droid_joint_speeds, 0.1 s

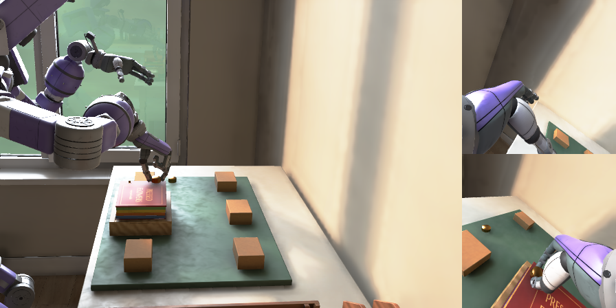R joints 110 51 -85 126 -132 83 -102, 499 -137 109, -1 0 -100, 100 -3 -1, 10, tips 15 29 124, 16 64 125, 6 45 63, -10 43 56. L joints 49 45 22 127 69 -79 73, 504 267 309, 39 -80 -45, -90 -44 0, 96, tips 15 12 123, 21 -106 124, 4 -106 125, -13 -107 122. Torso joints 375. Base. Camera 262 -1482 625, 30 90 -31, 95 -30 5

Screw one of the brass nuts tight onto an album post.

[-0.10, -0.72, 0.13, -0.39, 0.13, 1.47, 1.82, 1.00, 0.000, 0.000, 0.000, 0.001, -0.013, -0.001, 0.000, 0.000, 0.000, 0.000, 0.000, 0.000, 0.00, 0.00, 0.00, 0.00, 0.00, 0.00, 0.01, 0.00, 0.000, 0.000, 0.000, 0.000, 0.000, 0.000, 0.000, 0.000, 0.000, 0.000, 0.000, 0.000, 0.000, 0.000, 0.000, 0.00]
